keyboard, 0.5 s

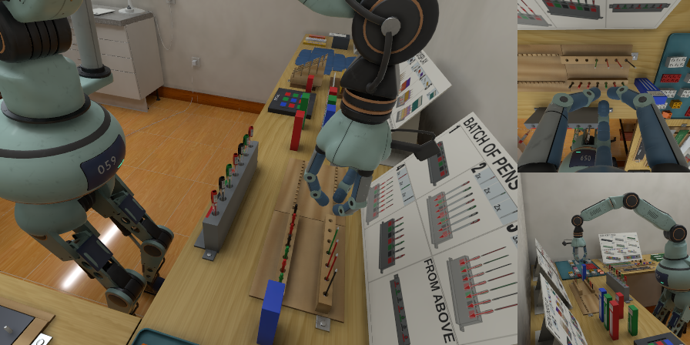R 137 295 310, -1 100 0, -70 0 -71, 13, tips 0 -14 147, 13 7 147, -13 7 147. Base. Camera 1270, 4 62 78, 100 -6 0

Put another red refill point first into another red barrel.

> d17 f37 s14
